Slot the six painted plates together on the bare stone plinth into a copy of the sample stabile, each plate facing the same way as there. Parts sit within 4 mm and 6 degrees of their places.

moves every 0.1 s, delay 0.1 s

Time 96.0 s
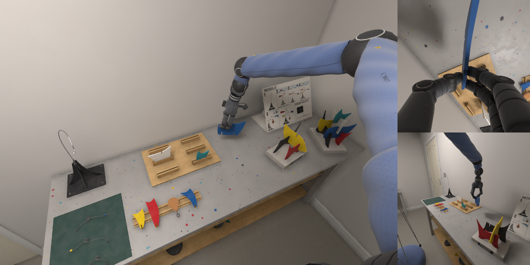C543 R538679460479598501489499401000t500489676i515511678m485511678e614548377 E485543

R563485488499521500500
R564485489499522500500e544499471
R562485489499521501500e541499470
R563486489500520501500e540501468
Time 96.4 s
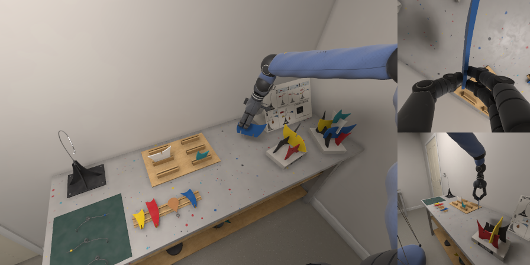C543 R565673456480598507459498409000t500489676i515511678m485511678e636547364 E485543

R562488489500519501500e536502469
R564489489500519501500
R564492489499518501500t500520490i500482491
R564496489499516501500
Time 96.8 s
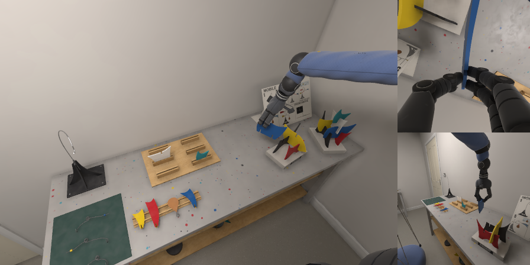C543 R592669453481597512435497424000t500489676i515511678m485511678e653547349 E485543

R558501490500514501500
R551506491500511501500
R537514493500508500500e510507489
R523518495500505500500e502505498
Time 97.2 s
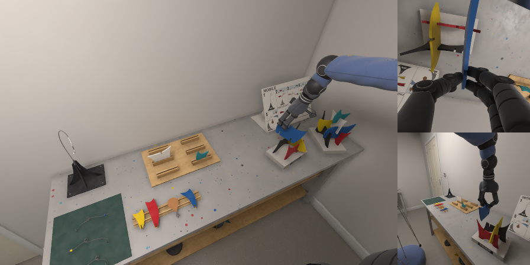C543 R617670450481597516420494440000t500489676i515511677m485511678e664550337 E485543

R511516497500503500500
R503510498501502500500
R499506497
hold
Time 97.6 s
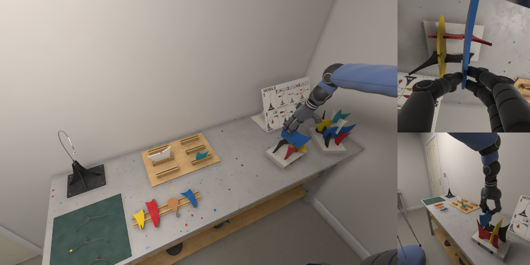C543 R623677449482597516417494444000t500489676i515511677m485511678e665552335 E485543

hold
hold
R499498499
hold
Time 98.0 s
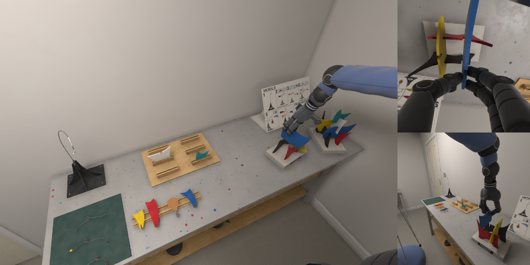C543 R623677449482597517417494444000t500489676i515511677m485511678e666552335 E485543

R498498499
R498498499m500480490
hold
R499498499
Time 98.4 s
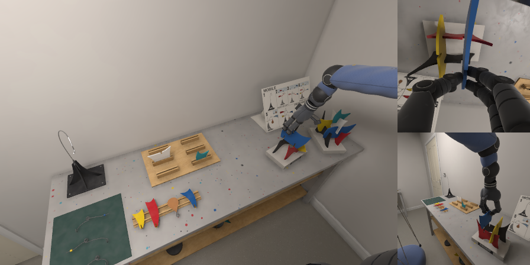C543 R623677449482597517417494444000t500489676i515511677m485511678e665552335 E485543

hold
hold
R499499499500500499500
R499501500500499498500
R498502501501499498500
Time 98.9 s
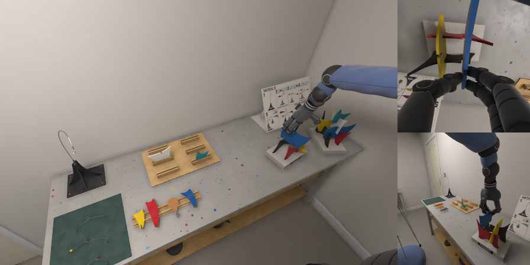C543 R623678449483597517417495444000t500489676i515511677m485511677e665552336 E485543

R498502500
R499502499500500499500
R499503498
R499503498
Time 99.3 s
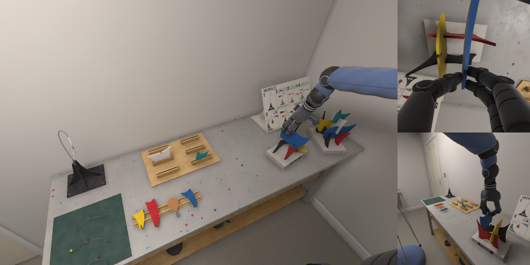C543 R623680450484597517418497443000t500489676i515511677m485511677e664552337 E485543

R499503499
R499503499
R499504499
R499504499
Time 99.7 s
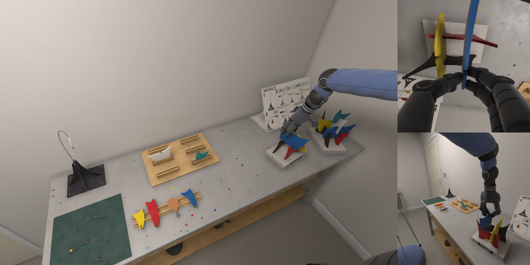C543 R623682449484597517418497443000t500489676i515511677m485511677e664553337 E485543

R499503499
R499504498t500519491
R500504498
R500504498
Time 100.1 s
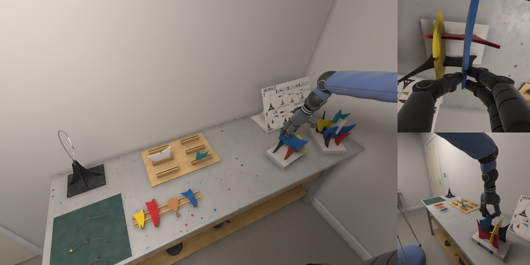C543 R622685450484597517418497443000t500489676i515511677m485511677e663554338 E485543

R499503499
R499503499
R499503499
R499504498
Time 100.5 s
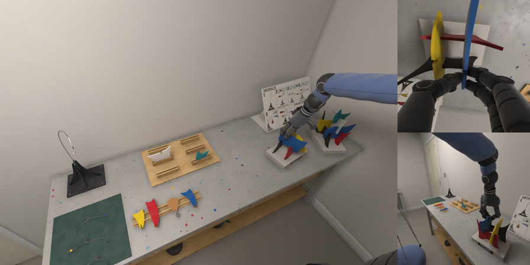C543 R623687450484597517418497443000t500489676i515511677m485511677e663555339 E485543

R499504498
R499504498
R499504498
R500504498
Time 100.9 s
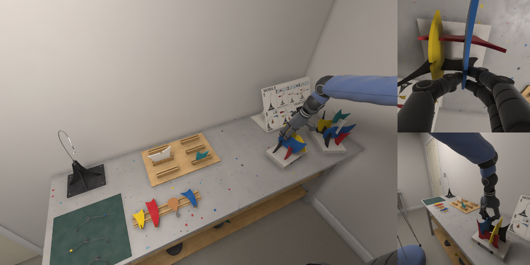C543 R622690450484597517418497443000t500489676i515511677m485511677e662556339 E485543

R500503499
R499503499
R499503499
R499504498
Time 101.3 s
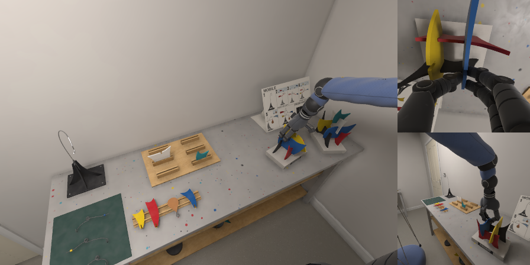C543 R623692450484597517418497443000t500489676i515511677m485511677e662557340 E485543

R499502498
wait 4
R500499498
hold
hold
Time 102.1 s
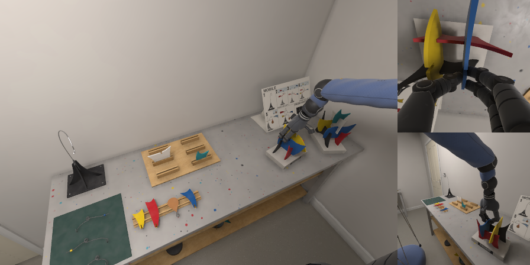C543 R623693449484597517418497443000t500489676i515511677m485511677e662558340 E485543

hold
R500498499t500512495i500488495m500487494
Rt500502499i500498499m500498499
R499498499t500499500i500501500m500501500
Rt500498500i500502500m500502500
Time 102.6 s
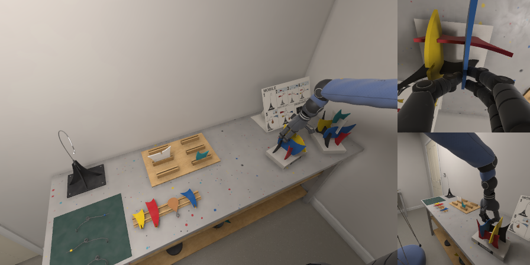C543 R623693450484597517418497443001t500488676i515512678m485511677e662558340 E485543

Rt500497500i500503500m500503500
Rt500497500i500503500m500503500
Rt500497500i500503500m500503500
Rt500497500
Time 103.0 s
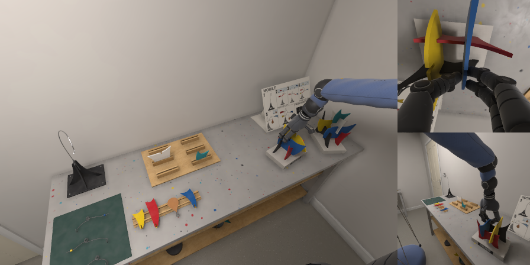C543 R623693449484597517418497443008t500485676i515515678m485514678e662558340 E485543

R499496498t500496500i500504500m500504500
R499488498t500488500i500512500m500512500
R499479499m500512500e500493500
R496473499t500491500e501492501
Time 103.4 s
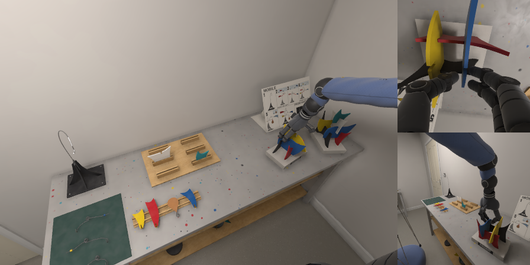C543 R623690449484597517418497443024t500476676i515523678m485522678e662557339 E485543

R489472498499502501500e500493502
R470478496498505502500e496495508
R451486495496508504500e488498515
R437492494495511505500e484501520
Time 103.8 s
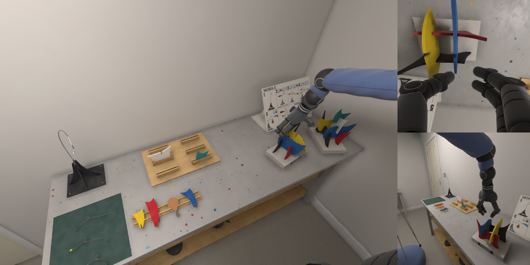C543 R614681449483597517415494448036t500470676i515528678m485528678e663553339 E485543

R433496493494513505500
R431499492492515506500
R431499492491517507500
R432500492491518507500e474507527
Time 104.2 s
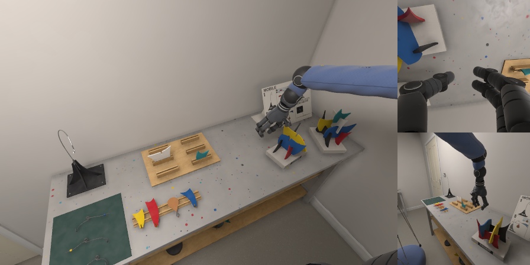C543 R587680446478597511407483467036t500470676i515528678m485528678e656553347 E485543

R432500492490518507500
R431500493489519507500
R432502492489520506500e470514525
R432500493488521506500e468512525
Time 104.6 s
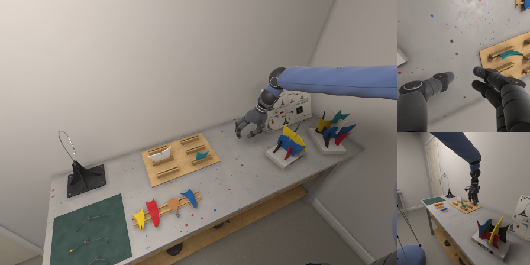C543 R558681443471596503404471498036t500470676i515528678m485528678e645558357 E485543

R432500492487521506500
R431500492487521506500
R432501492487520505500
R432500493486520504500e461518522
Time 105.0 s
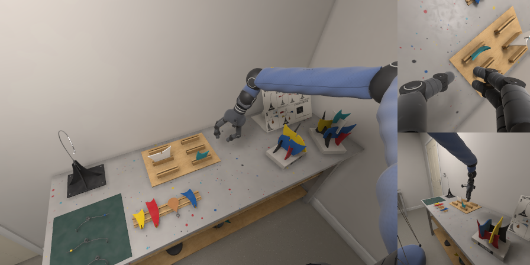C543 R529682439464593495411468532036t500470676i515528678m485528678e632563367 E485543

R432500493486520504500e461517520
R432501493486519503500e458520520
R433501492486518503500e457523518
R432500492486518502500e456521516
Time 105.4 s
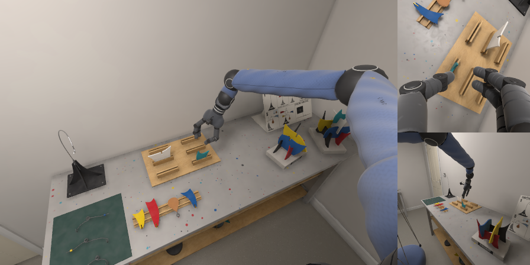C543 R500682437458590487426474562036t500470676i515528678m485528678e616570375 E485543

R432501492487517502500e454522515
R430503492487515502500e451523513
R433504492488514501500e450522511
R437506493490512501500e451521509
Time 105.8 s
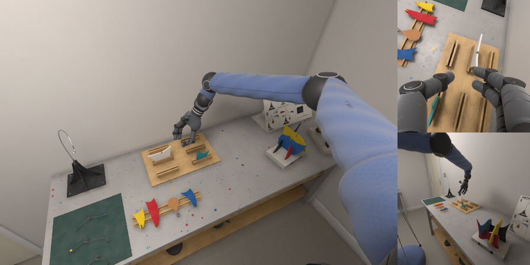C543 R472683434452585479444488582036t500470676i515528678m485528678e597578382 E485543

R444511493492510500500e453522506
R456515494494508500500e461520503
R468518495496506501500
R483515498498503501500
